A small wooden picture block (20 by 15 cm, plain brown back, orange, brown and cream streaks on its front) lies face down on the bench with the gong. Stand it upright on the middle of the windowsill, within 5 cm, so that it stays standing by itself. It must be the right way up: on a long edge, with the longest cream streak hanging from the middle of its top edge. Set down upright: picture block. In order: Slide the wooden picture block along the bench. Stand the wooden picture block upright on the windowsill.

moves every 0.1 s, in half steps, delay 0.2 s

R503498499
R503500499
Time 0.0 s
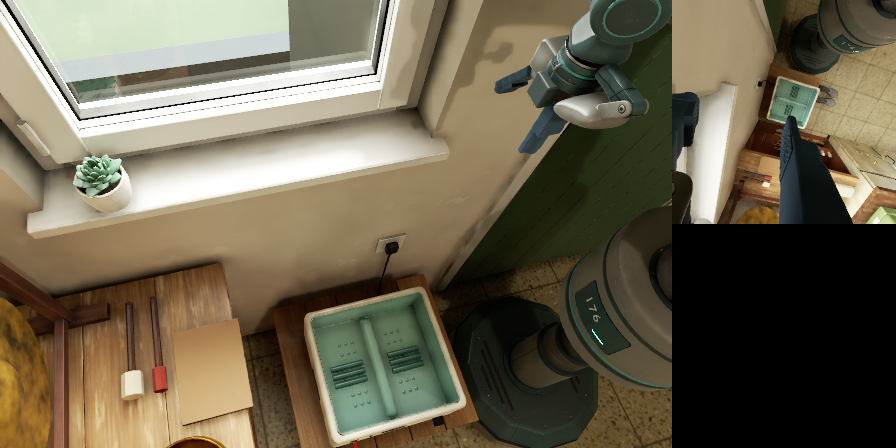C562 R582639361500600501525501403090e672560335

R503510499e498512499
R504522497e500526500
R504534497e500538500
R503542499e498542499
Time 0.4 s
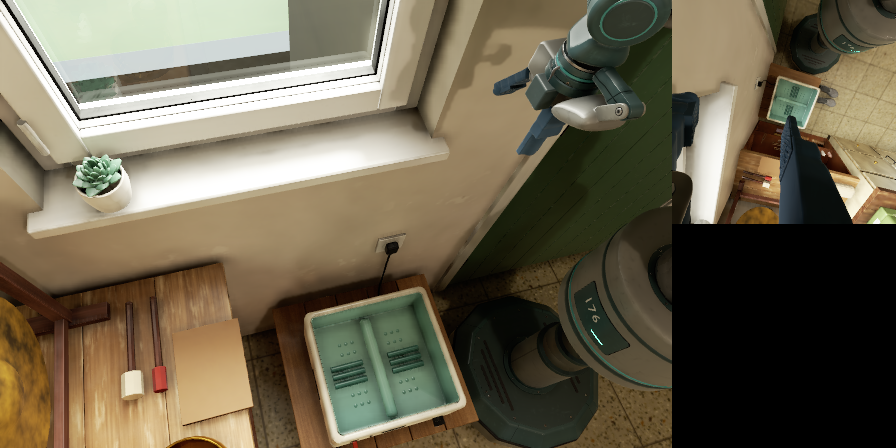C562 R582641361500600501525501403090e672561335

R503552499e497544501
R503548499e497544501
R504542497e498542499
R503536499e500540500
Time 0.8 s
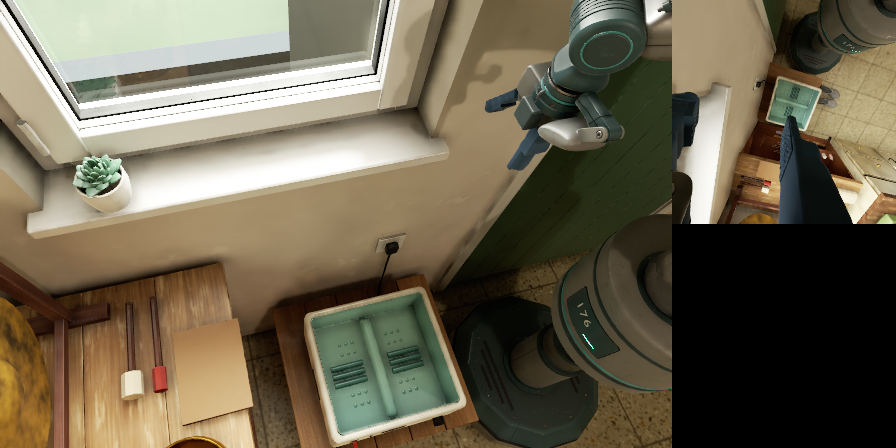C562 R582650361500600501525501403090e671570336

R503536499e500540500
R503536499e500542500
R503540499e498542499
R503538499e498542499
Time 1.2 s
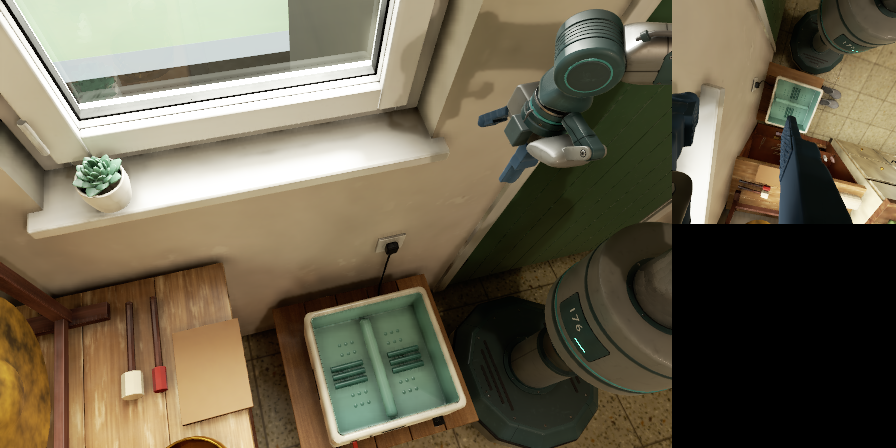C562 R582659361500600501525501403090e671579336

R503540499e498542499
R504538497e500542500
R504538497e500542500
R503536499e498542499
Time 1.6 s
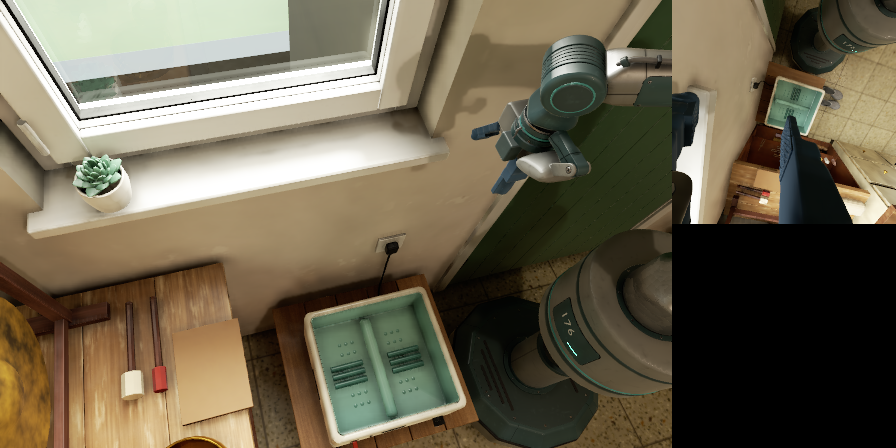C562 R582669361500600501525501403090e671588336

R503538499e497542501
R503538499e497542501
R503532499e500542500
R503520499e500534500
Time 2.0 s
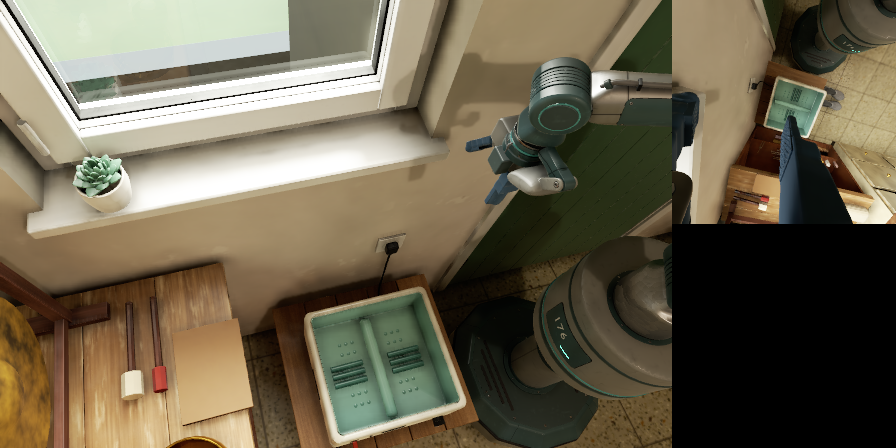C562 R582678360500600501525501403090e671597335

Re500518500
hold
hold
hold
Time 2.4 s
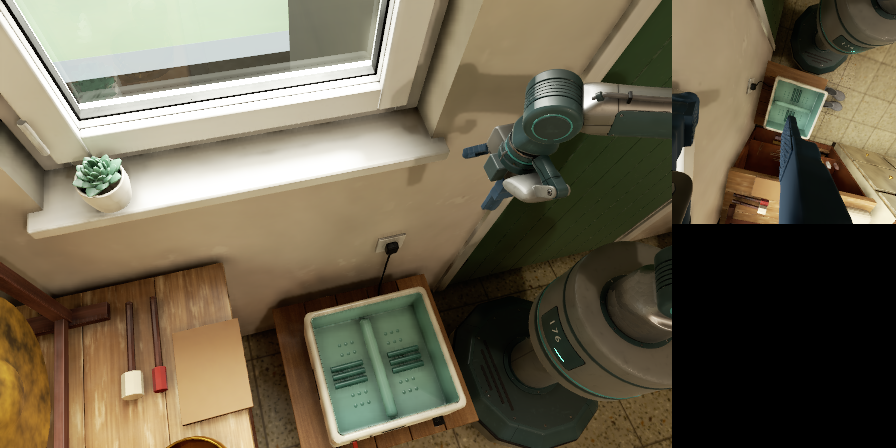C562 R582682361500600501525501403090e672604335

hold
R488508492501494503460
R470518485502488505460
R449532477503480508460
R433540468503474513469
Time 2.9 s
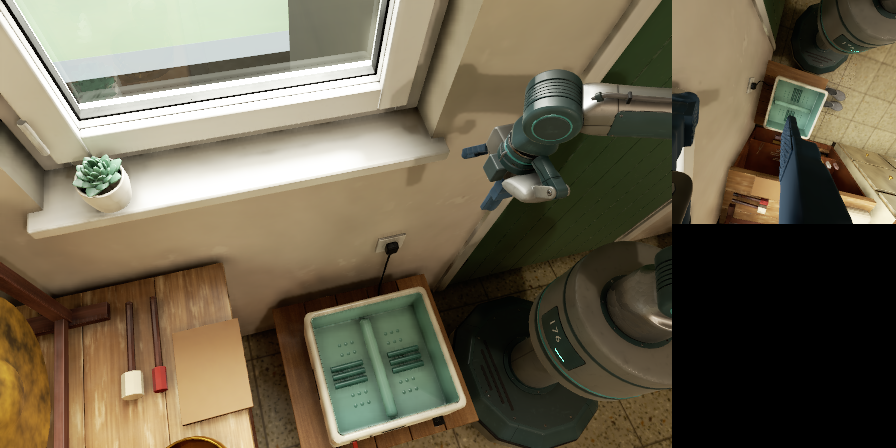C562 R581682360499600501527501404090e671604335

R421546465504470515500
R416548462505468516500
R414550461504468518500
R414550461504470518500
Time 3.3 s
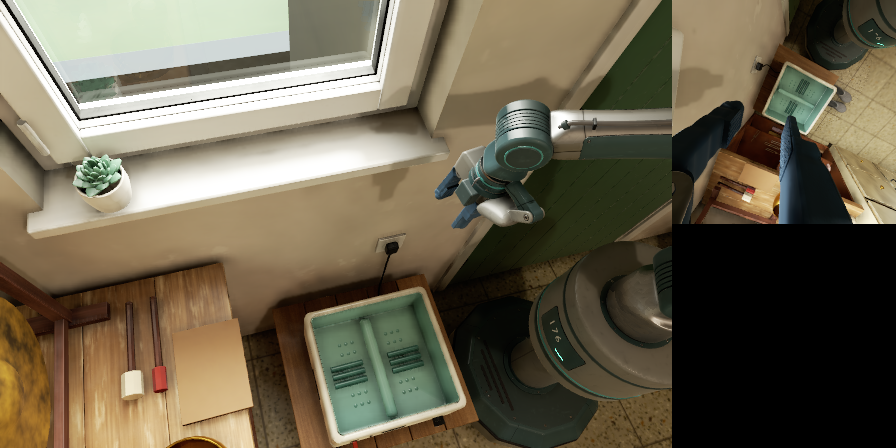C562 R567691354492600502543506410050e662605336

R416548462506472519500
R415548459506472519500
R416548462505472521500
R416548462505472521500
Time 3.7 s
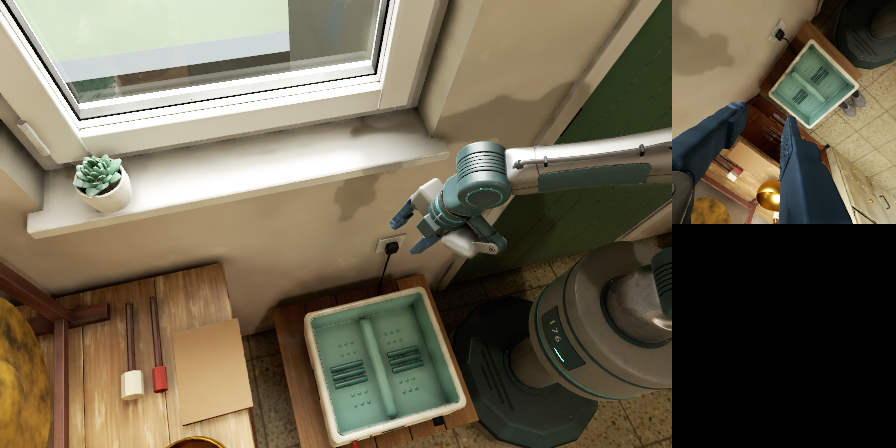C562 R548702346480598503562515423045e650609335

R414548461505474521500
R413548460507474521500
R414548461507474521500
R414546461507476521500
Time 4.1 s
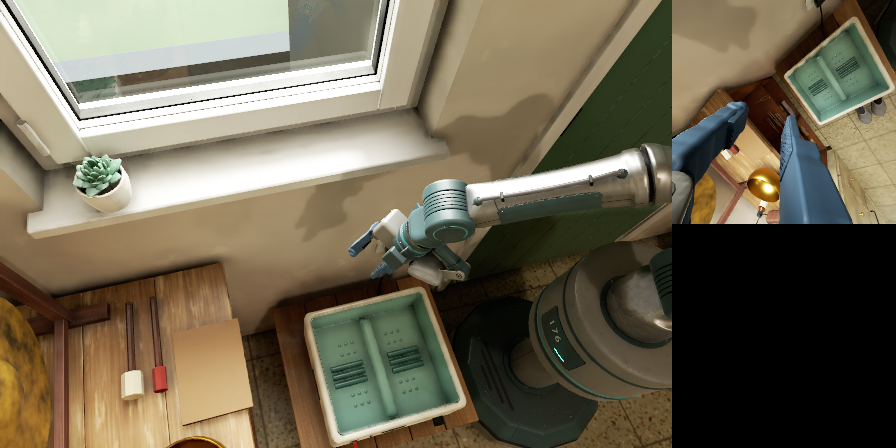C562 R531712339469595502572525436045e637615333

R415548464509476522500
R414548461509476522500
R414546461508478524500
R414546461510478525500
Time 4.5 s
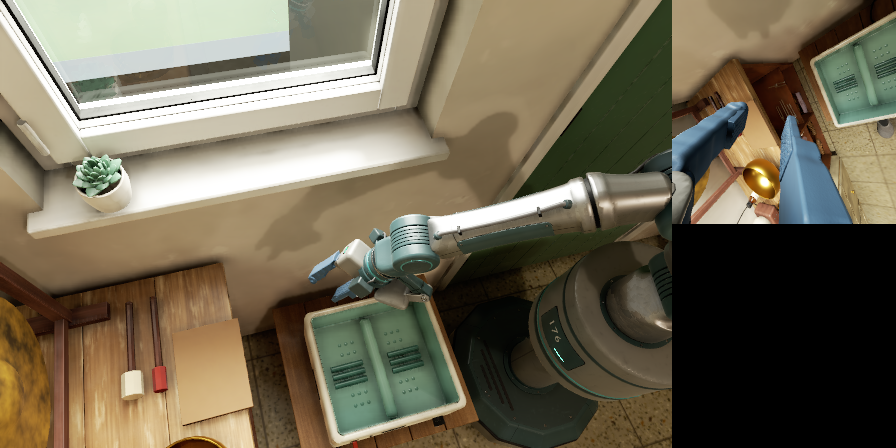C562 R510724329454589500579541454045e624624330

R414546461510478525500
R414546461512480526500
R414546461511480528500
R415544459510480530500
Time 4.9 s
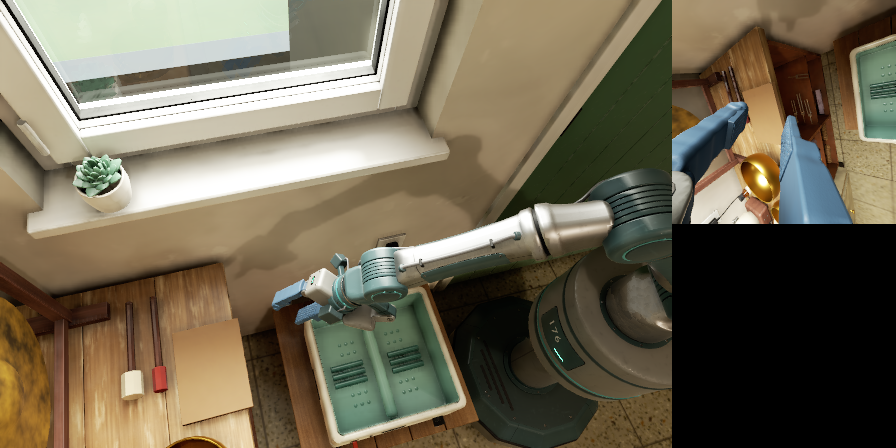C562 R493734322442582498578554469045e612636327

R416544462512482530500
R415544464512484530500
R414544461512484533500
R418542463511484535500
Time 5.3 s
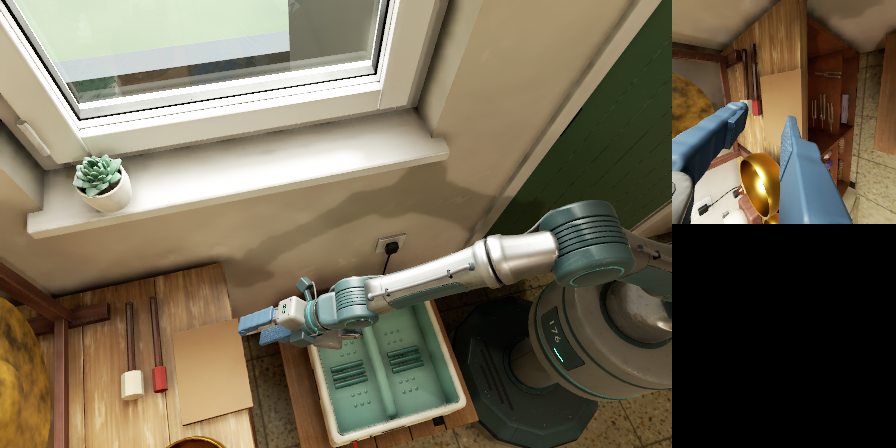C562 R475744313429570494570570484045e600651324

R425538467512488533500
R434532471511490532500
R453522478507494526500
R471512487504496518500
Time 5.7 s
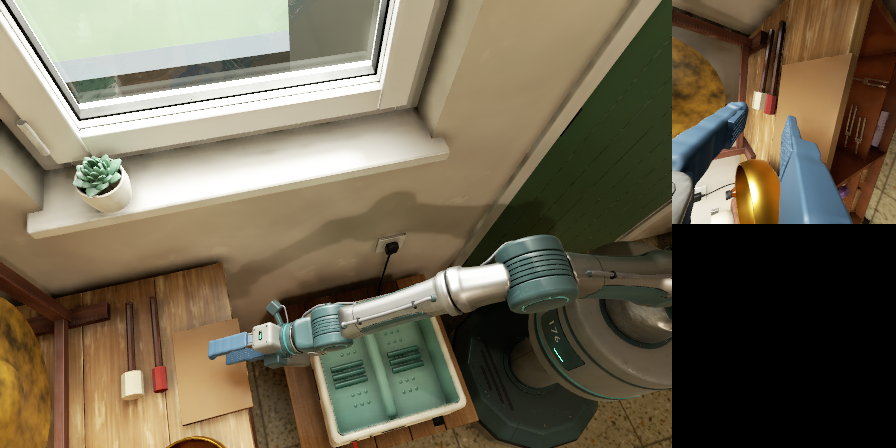C562 R456754305416553490553585498045e591673320

R488500494
R498498499500498504500
hold
hold
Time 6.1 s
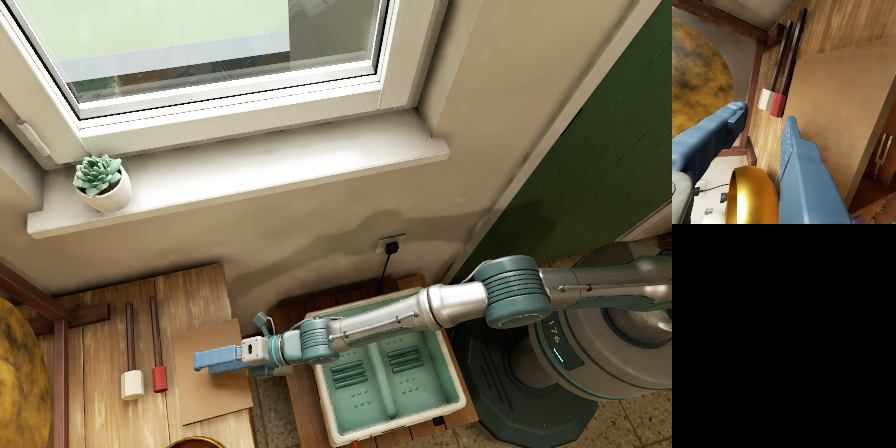C562 R446759301409540489540592505045e588686319

R503508499
R504518502500502500500
R504524502
R504522502
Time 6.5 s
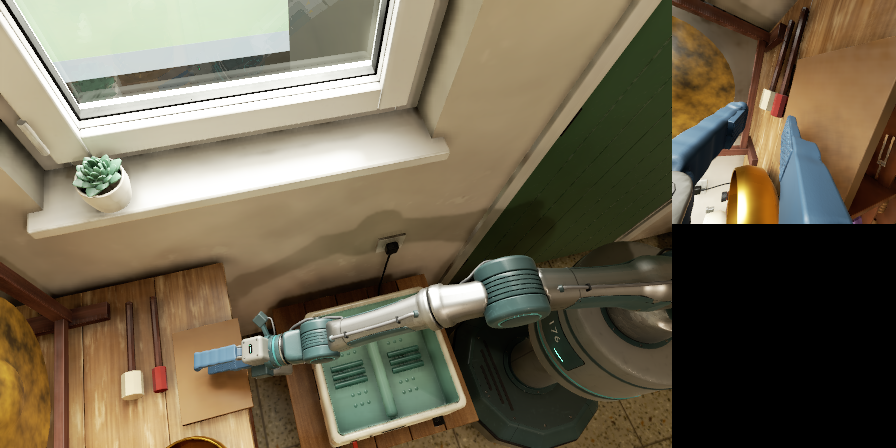C562 R446760301409539488539592505045e587687319

R504518502
R504514500
R514510503
R526510506
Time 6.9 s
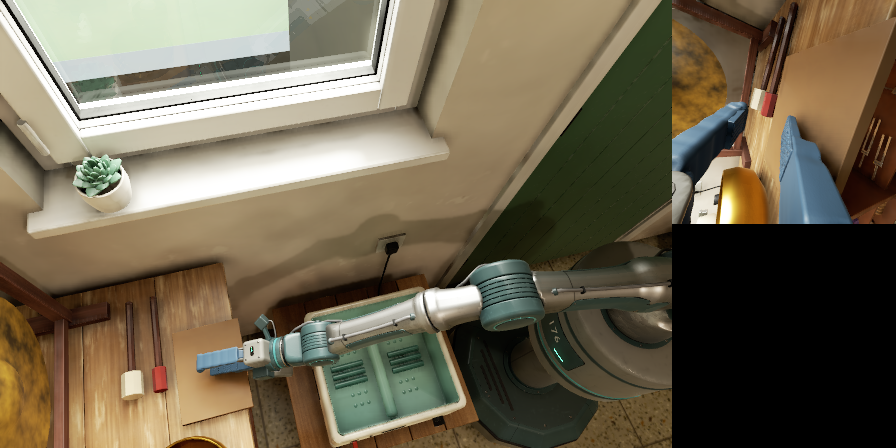C562 R446765302409539489539592505045e587691319

R536510509
R538510510
R538510510
R531510509
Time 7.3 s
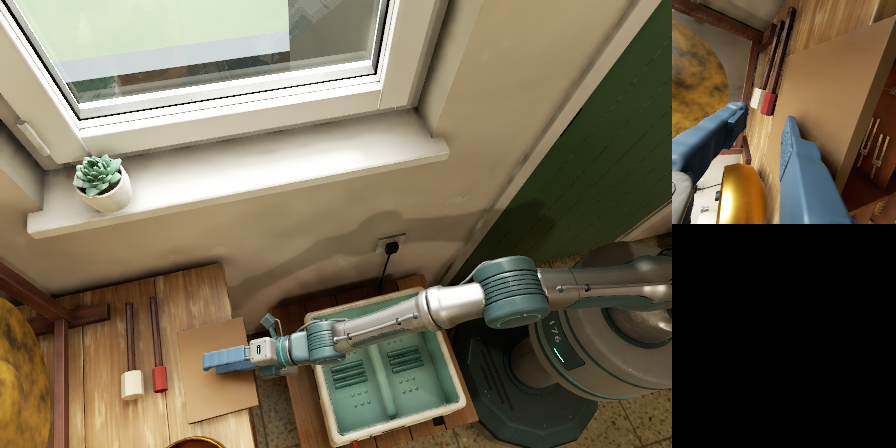C562 R450765303408538489537593505045e588686319

R520510505
R512510504
R508510502
hold
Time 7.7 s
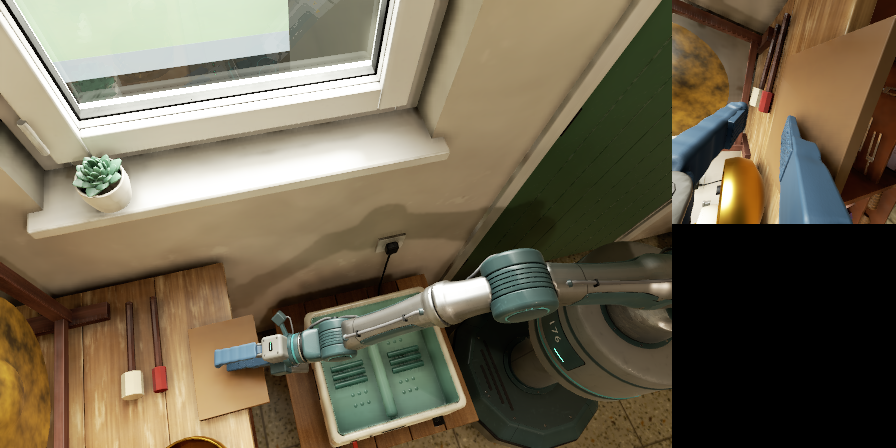C562 R455765304408538489537593504045e589681320

R508508502
R506494501
R507478504501500498500
R520466522504492506500
R539466542504484515500
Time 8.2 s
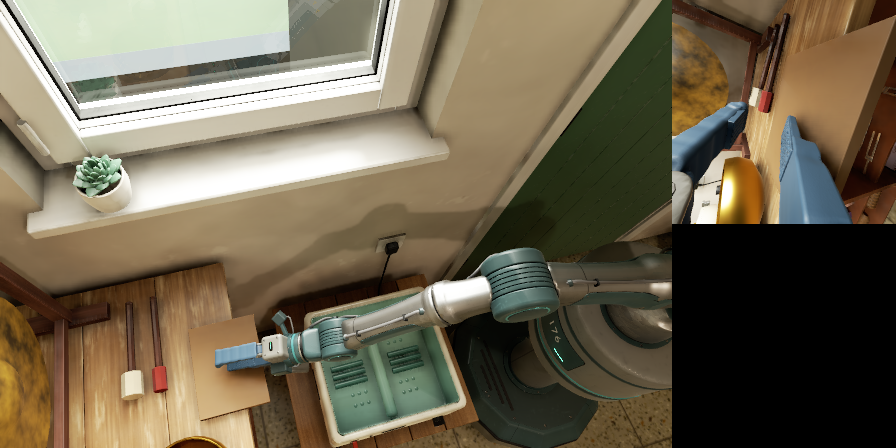C562 R455765304408539489538592505045e589680320

R551484555500476518500
R554498552495472518500
R554504548489470517500
R549506540486468515500
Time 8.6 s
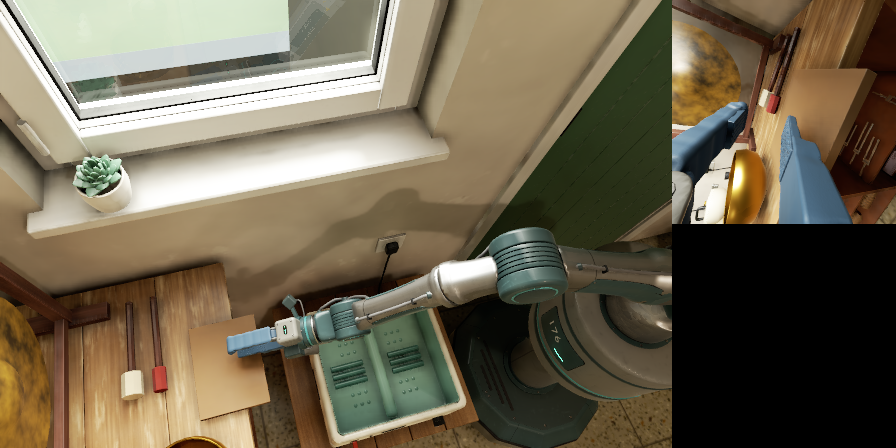C562 R462759311407531480530595510045e590673327

R540514531487466513500
R530522520487466513500
R521530508487466513500
R515536501488468514500
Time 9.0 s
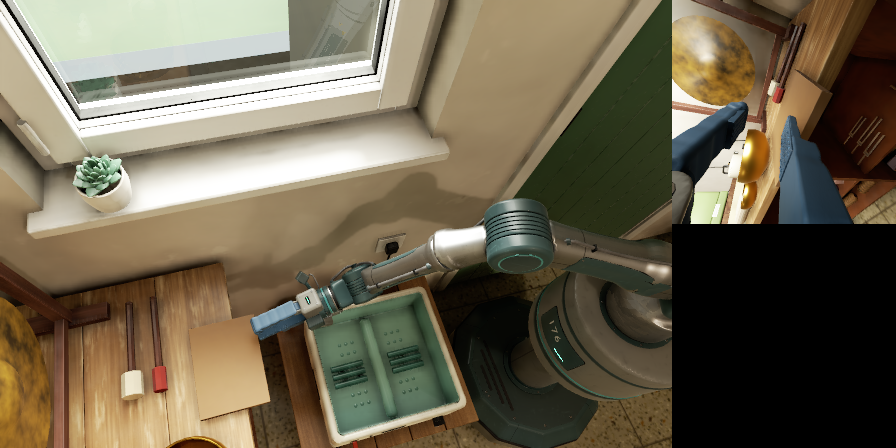C562 R472762320411519457517598507045e590677342

R512538499490470515500
R511534496495472515500
R509524496496478512500
R506512496497486510500
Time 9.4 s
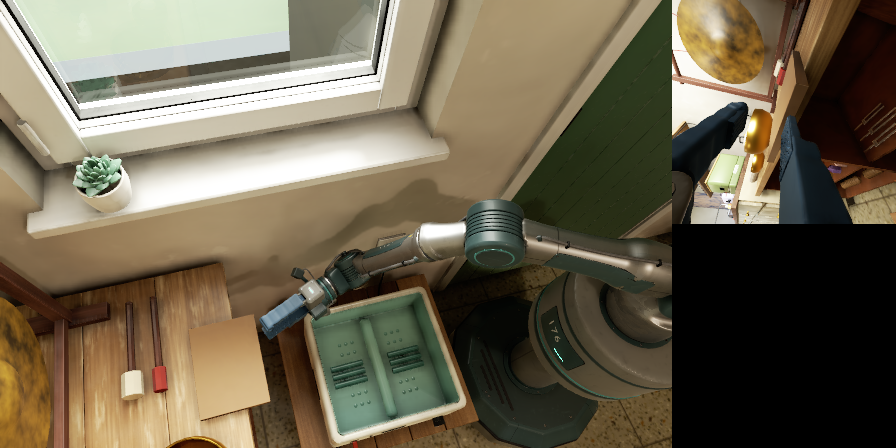C562 R475770321423506437507600501045e587695350

R503504499
R503500499
hold
hold
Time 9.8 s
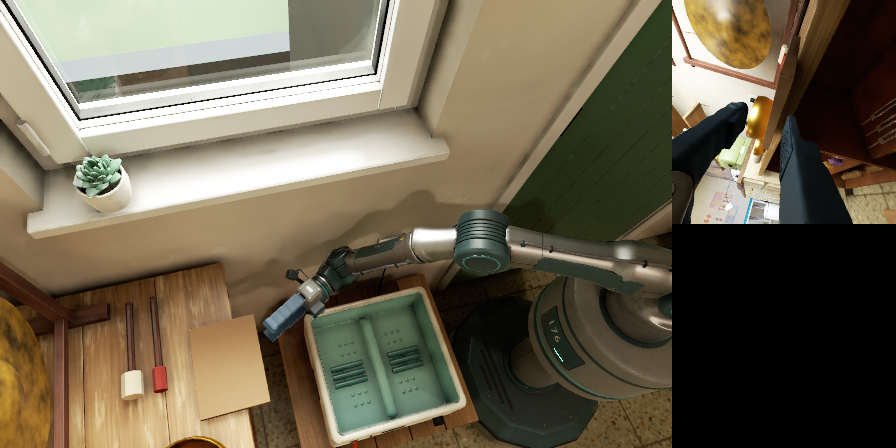C562 R476774321430500428500600500045e588708353

hold
hold
R504494497
R504492497
hold
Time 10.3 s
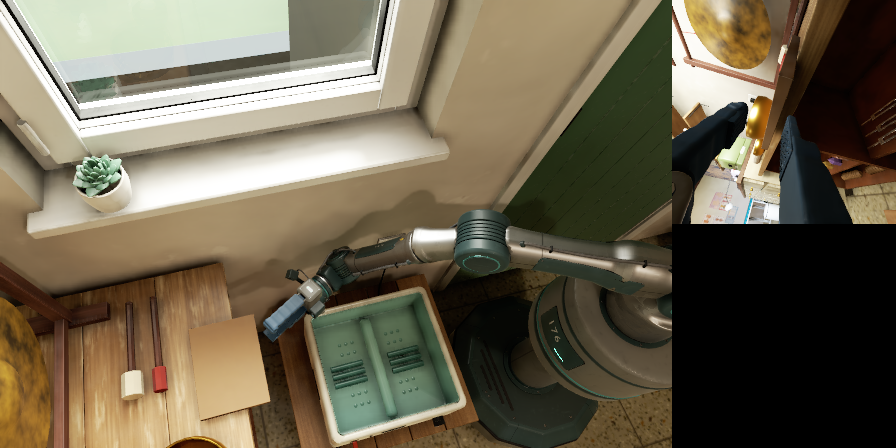C562 R476774321430500428500600500045e588708353

R503496499
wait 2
R492496494
R479498489501498498500
R468498484
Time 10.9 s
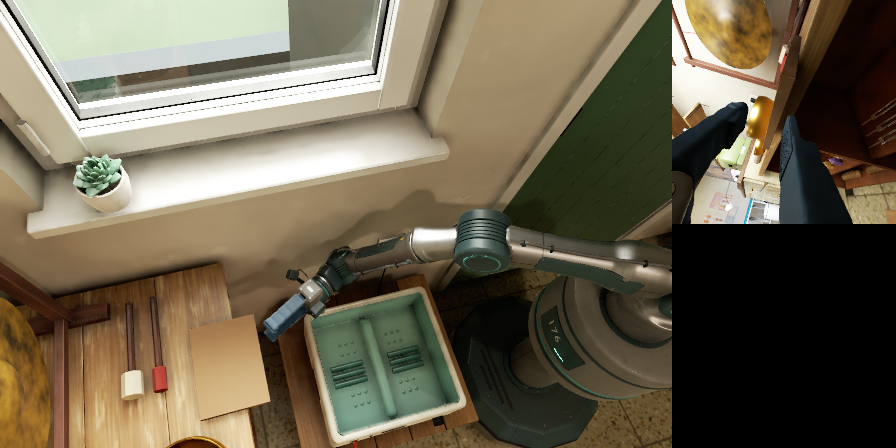C562 R476773321430500428500600500045e588707353

R463496484501500498500
R462496486500502500500
R467494486499502502500
R477488488
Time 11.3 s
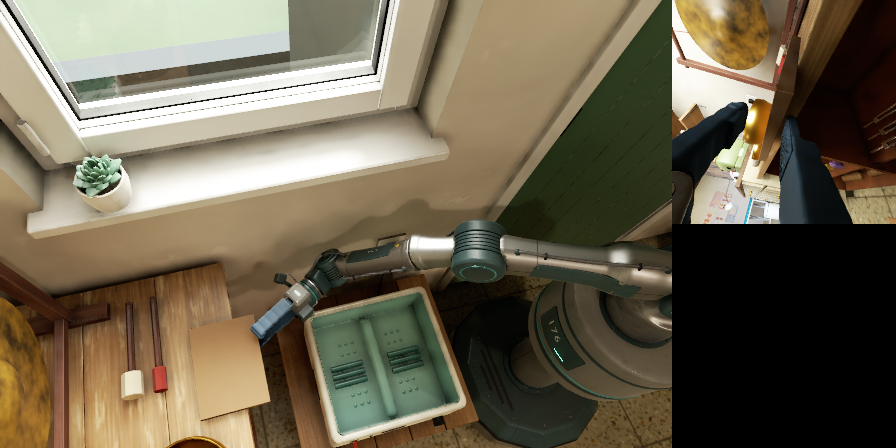C562 R469774318431501428501600500045e588714351

R488482494501502503500
hold
hold
hold
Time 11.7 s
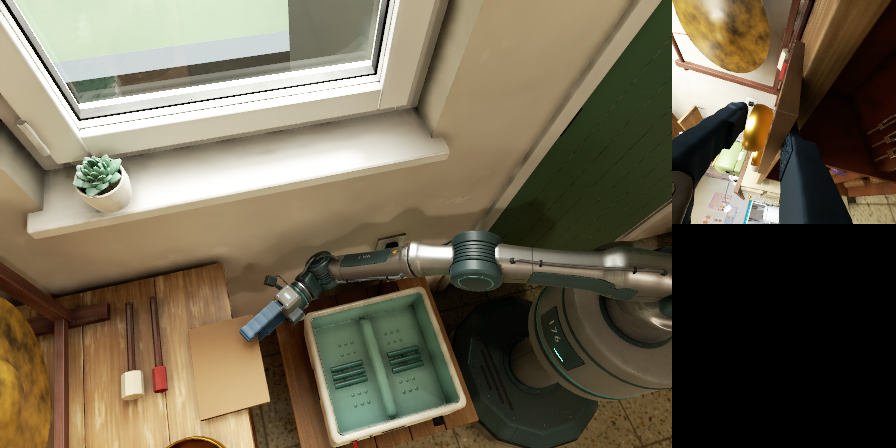C562 R463772316430500428500600501045e588722349

R503494499500502500460
R503494499500502500460
R504494497500500500460
R504496497500500500467
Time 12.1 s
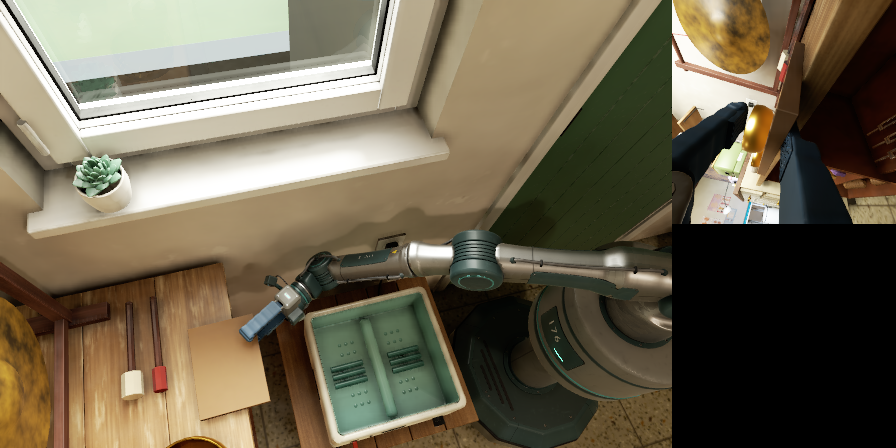C562 R463772316430500429500600500045e588721348

R504496500499500502500
R504494500
hold
hold
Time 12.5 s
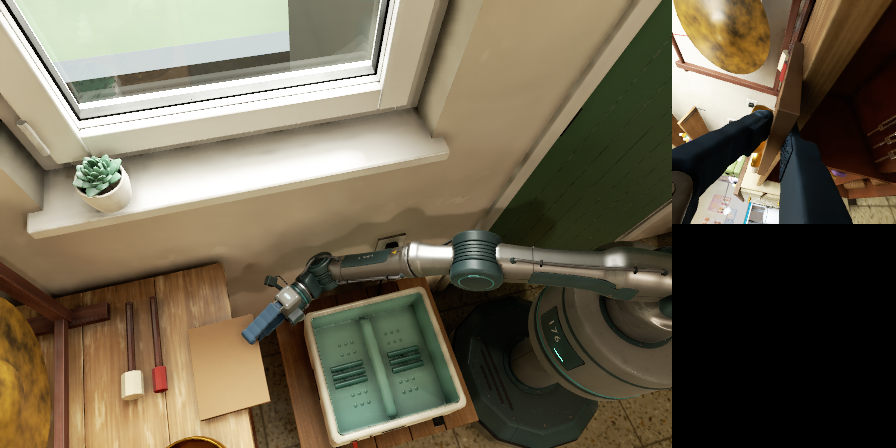C562 R463772316430500429500600500015e588721348

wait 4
R505494498
hold
hold
hold
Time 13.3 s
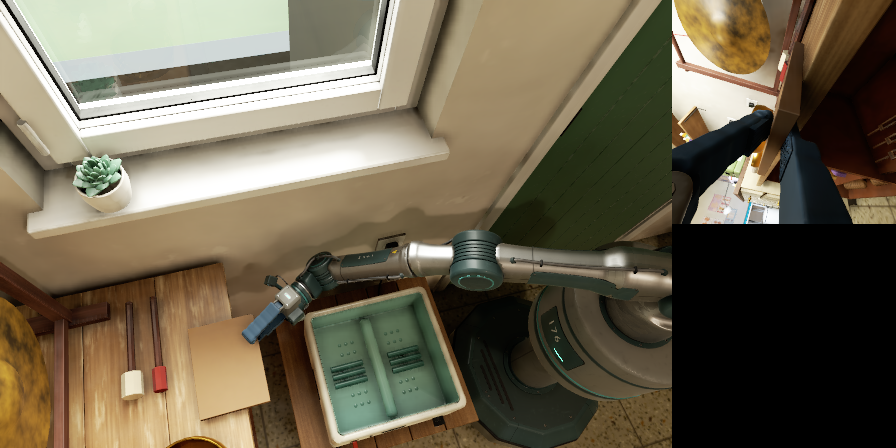C562 R463772316430500429500600500015e588721348

hold
R504486500e503502499
R504472500e503490499
R504458497e503478499
R504452497e501470498
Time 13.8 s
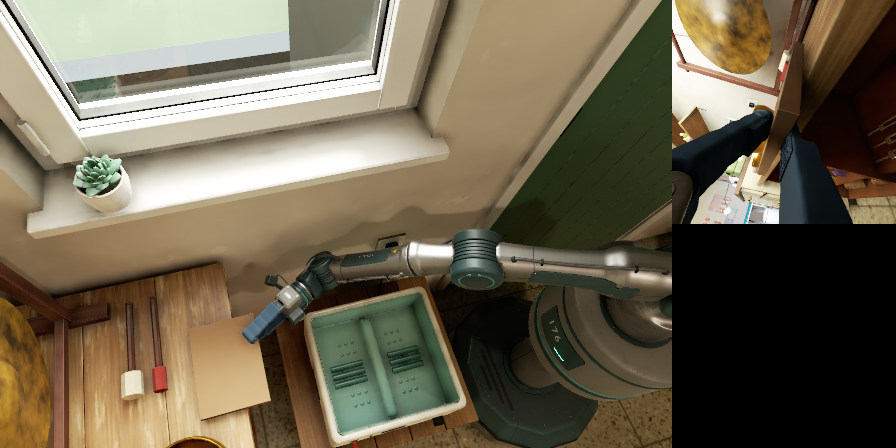C562 R464770316430500429500600500015e588720349

R504446497e500458500
R504448500e500460500
R505454498e500470500
R504456497e503474499
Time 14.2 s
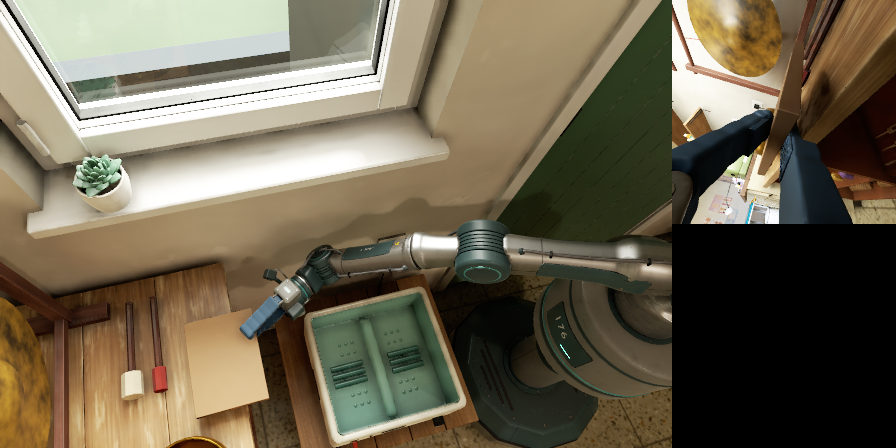C562 R463760316430500429500600500015e588710349

R504458497e503476499
R505460498e503478499
R504454500e503470499
R503452499e503470499
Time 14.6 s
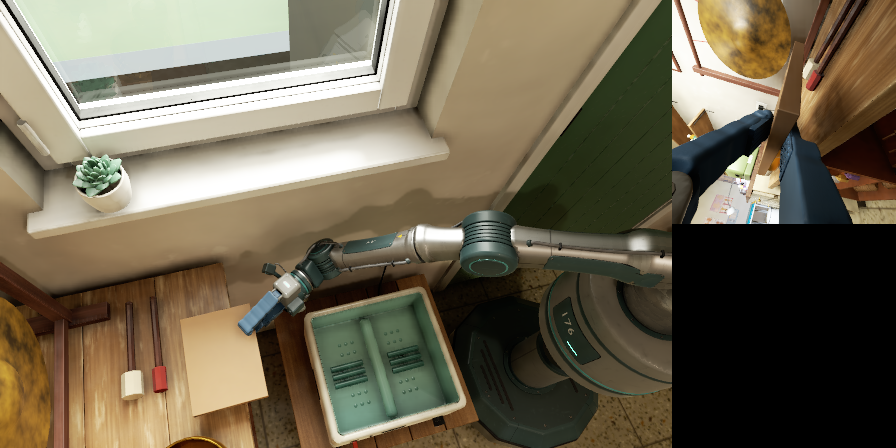C562 R464752316430500429500600500015e588701349

R504456497e503476499
R504458497e503476499
R505456498e503474499
R505458498e503476499
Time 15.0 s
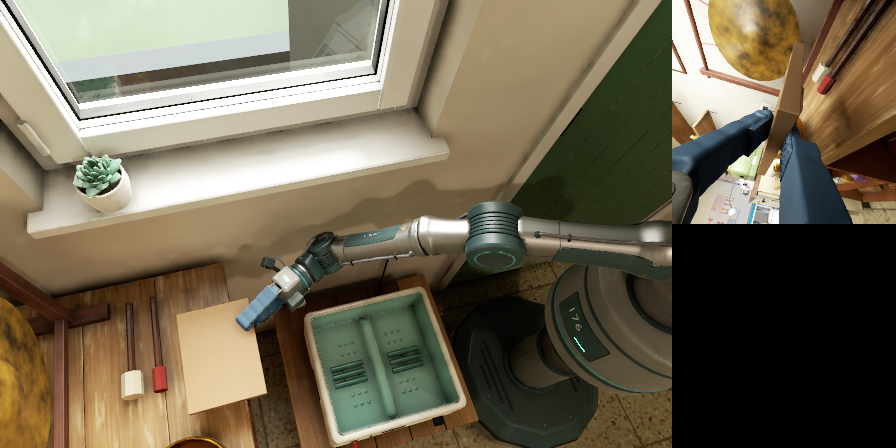C562 R463743316430500429500600500015e588692349

R503450499e503470499
R503454499e503472499
R505460498e503478499
R505458498e503476499
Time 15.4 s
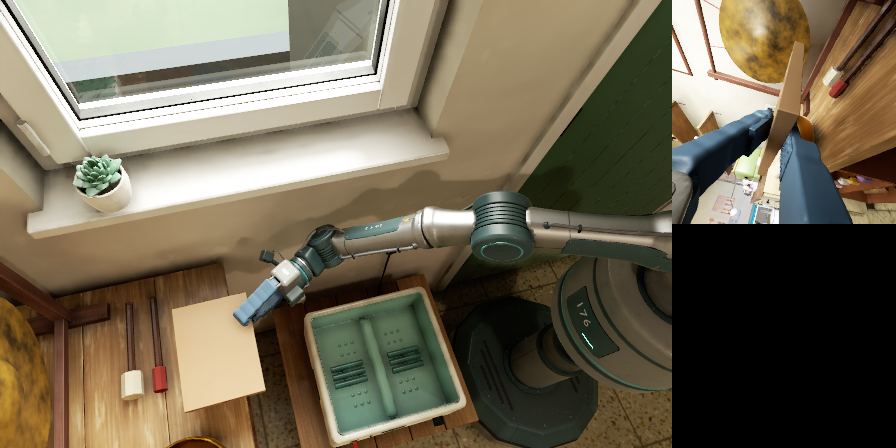C562 R463734316430500429500600500015e588683349

R504454497e503476499
R505462498e504484500
R505476498e505498498
R504488500
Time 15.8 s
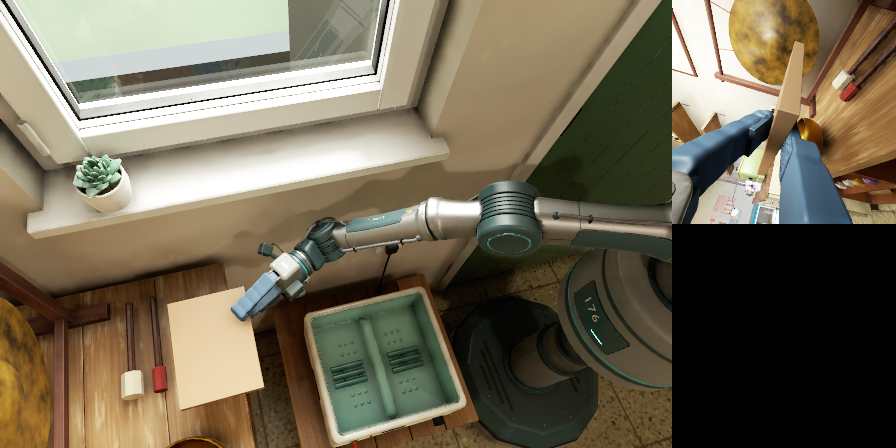C562 R463726316430500429500600500015e588675349

hold
hold
hold
hold
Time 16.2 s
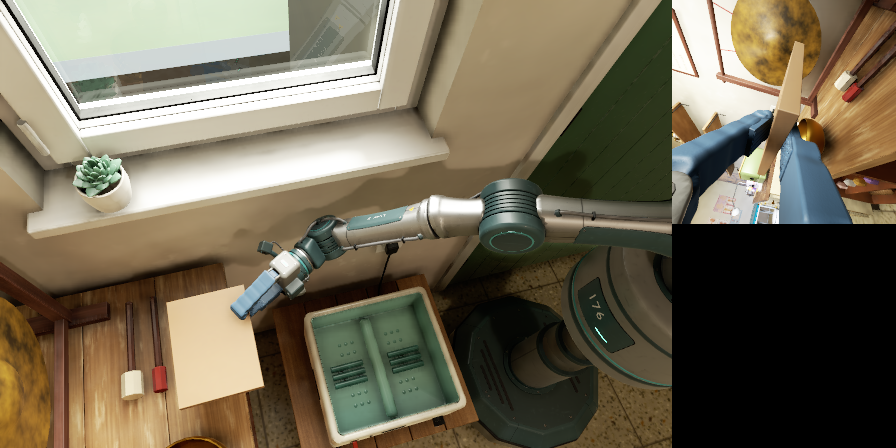C562 R463725316430500429500600500015e588673349

R505490498498502495500
R504486500497506487500
R507480504497510480500
R510474507496516473500
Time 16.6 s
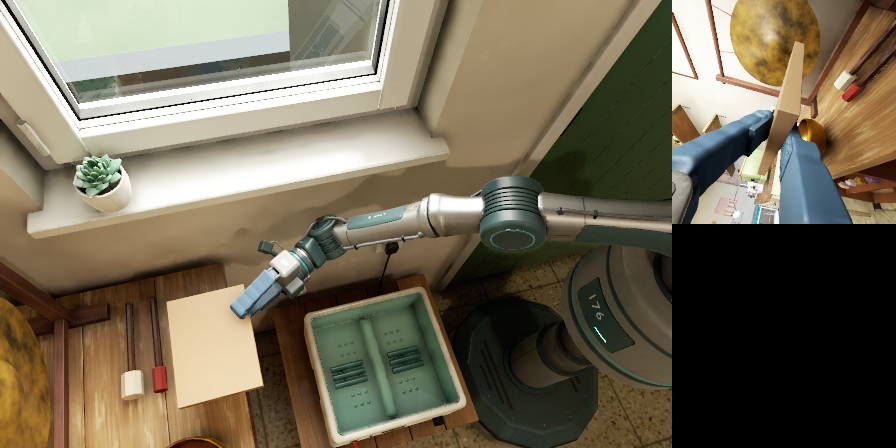C562 R463724316429501430503600499015e588671349

R511466510497520471500
R511460510498522472500
R512456513498524472500
R513452513497528474500
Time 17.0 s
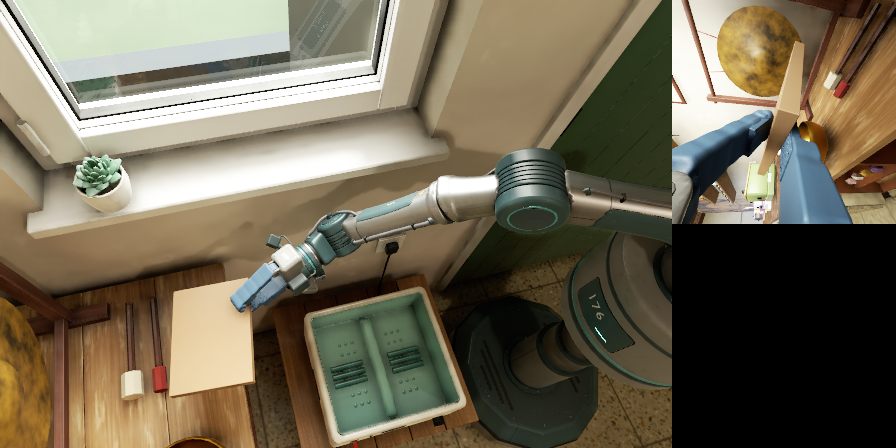C562 R465718319422514439521598495015e587650347

R514450516499530475500
R514448516501528476500
R514444516500530478500
R515442519497532479500
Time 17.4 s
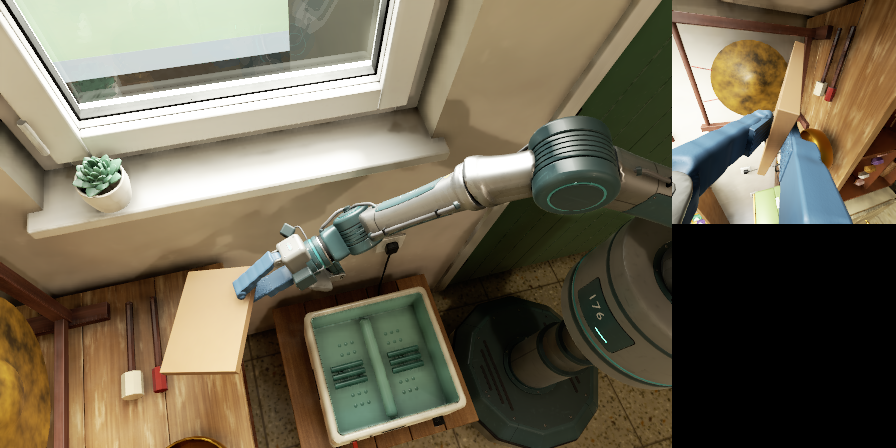C562 R467710322415527454536593488015e590627343

R518440518497532480500
R518438518497530480500
R518438518496530482500
R520436519494532481500
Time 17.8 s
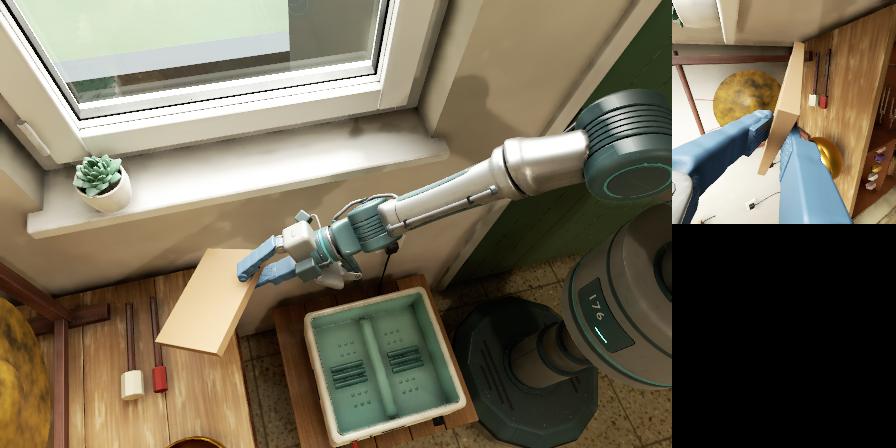C562 R471697326413543476548584476015e597609338

R520436519491532482500
R520434519488532483500
R520436519487530482500
R518438518484530483500
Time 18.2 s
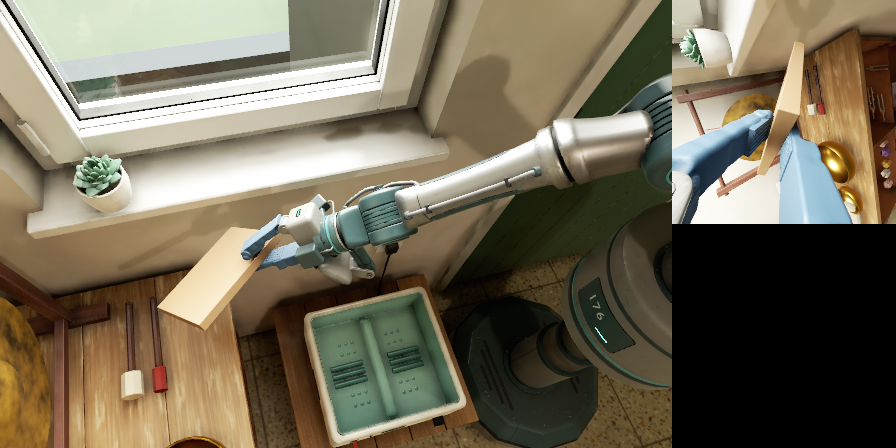C562 R474685331416554494551575459015e605596334

R517442524483528485500
R516446526481528484500
R516448526479526485500
R516452526479526485500
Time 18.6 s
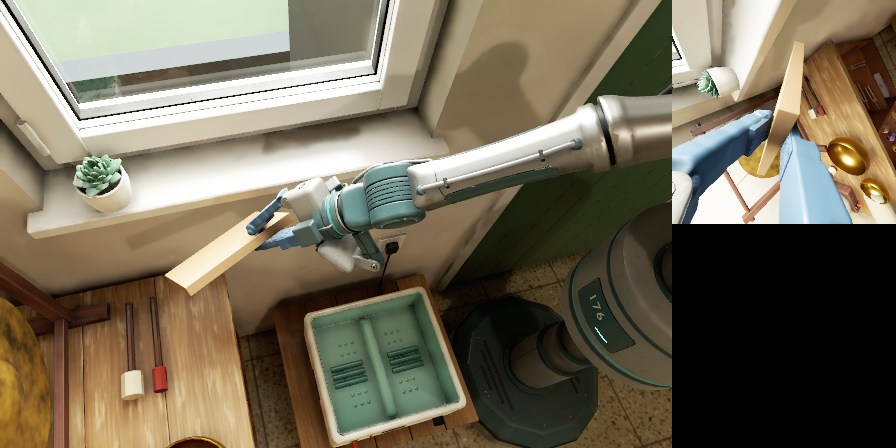C562 R478674335423563504550564442015e612588332

R516456530476524486500
R516460530476522486500
R515462532474520485500
R515464532473520486500
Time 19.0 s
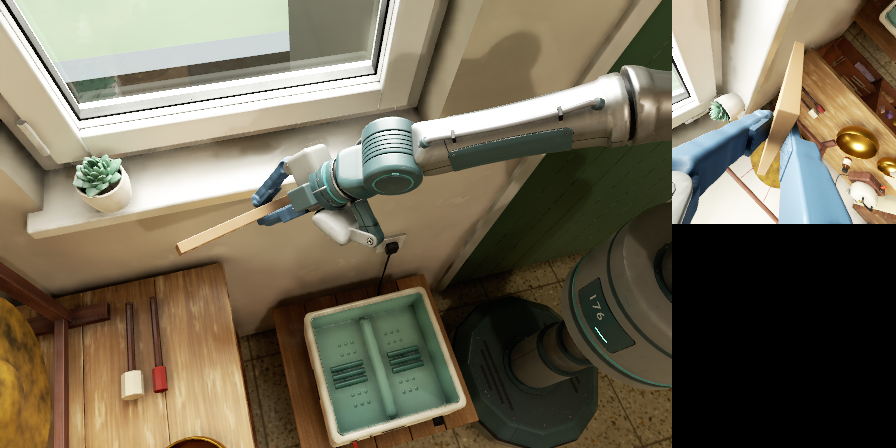C562 R481664342432573506543547423015e614585334

R514466534471520486500
R513468536471518486500
R511472537471514487500
R510474534471512490500
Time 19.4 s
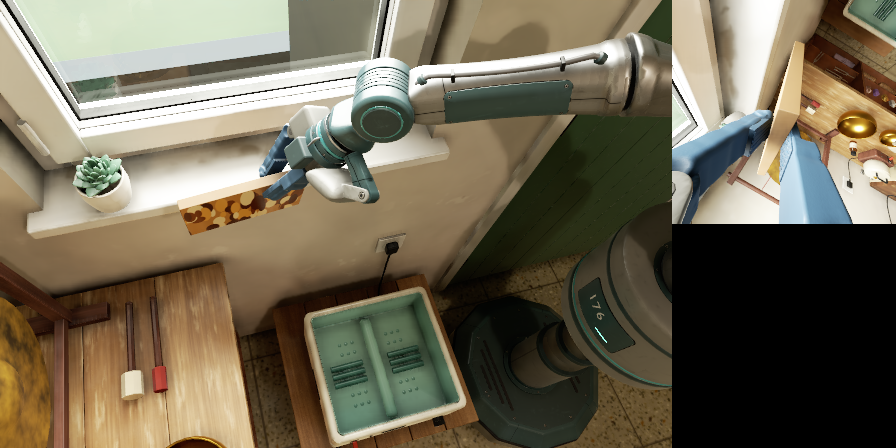C562 R484657350444583499533522408015e614586339

R510480525479510492500
R510484516487506495500
R506490505492502498500
hold
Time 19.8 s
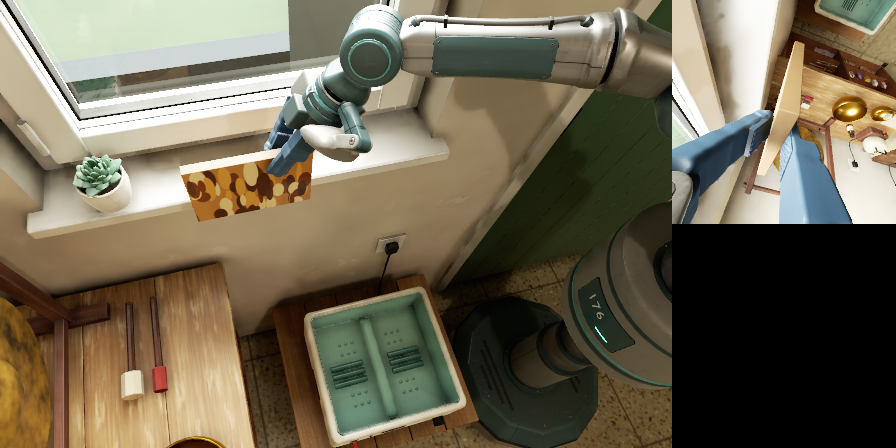C562 R485653357450586488526502404015e611590346

hold
R503496499502500501500
hold
hold
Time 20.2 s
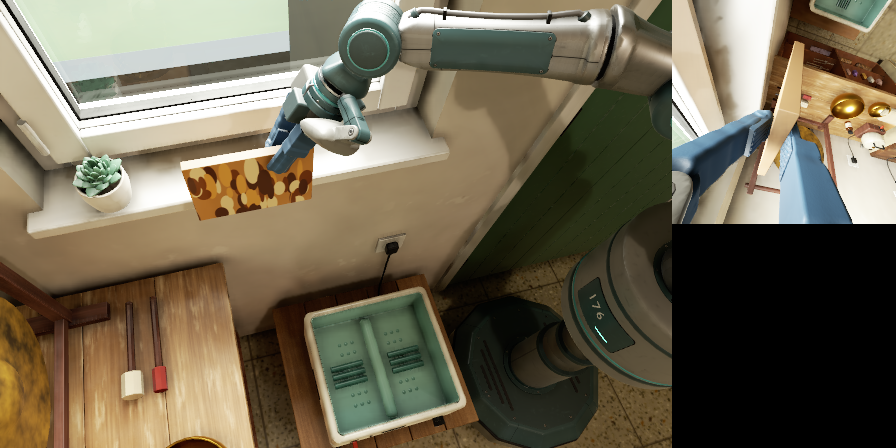C562 R486652358450586486526499403015e611591347

R500496513
R498498530501500498500
R495500549499500497500
R491500563499500497500
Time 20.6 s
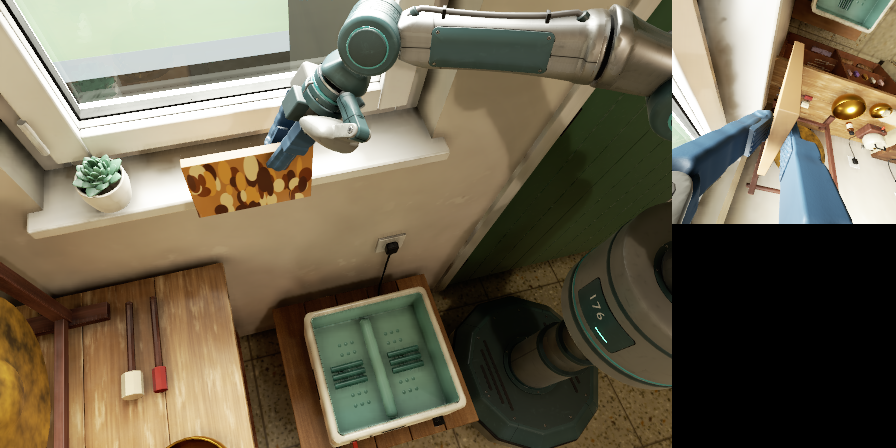C562 R485652360451586487526500403015e610591348

R489500571
R489504566
R494510548
R497518528
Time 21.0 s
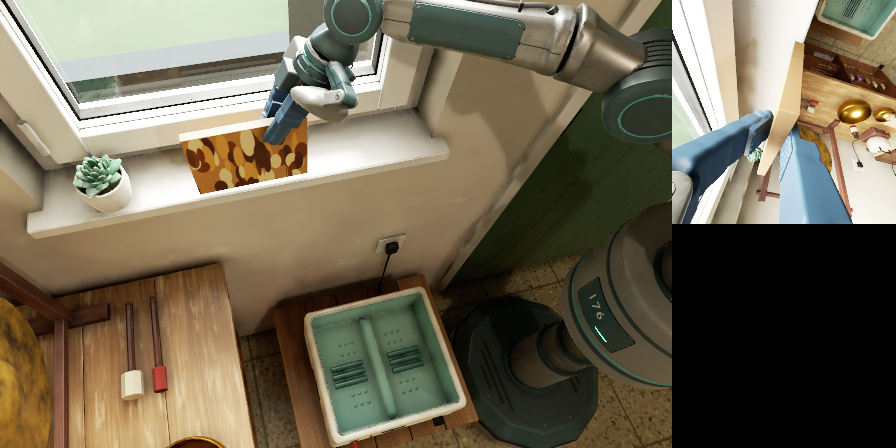C562 R482653374453587486526499403015e605601355

R502520510
R504518502502500501500
R505508498
hold
